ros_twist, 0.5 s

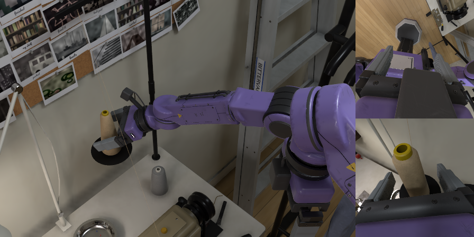R 729 -508 368, 87 -11 -48, -13 -99 0, 94. L 354 -67 671, 0 0 -100, 0 -100 0, 94. Camera 536 279 1248, -1 -69 -73, -100 2 0

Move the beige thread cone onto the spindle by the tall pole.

right_twist: {linear: {x: 0.001, y: 0.000, z: 0.001}, angular: {x: 0.00, y: 0.01, z: 0.00}}
right_gripper: {position: 0.035}
left_twist: {linear: {x: 0.000, y: 0.000, z: 0.000}, angular: {x: 0.00, y: 0.00, z: 0.00}}
left_gripper: {position: 0.094}
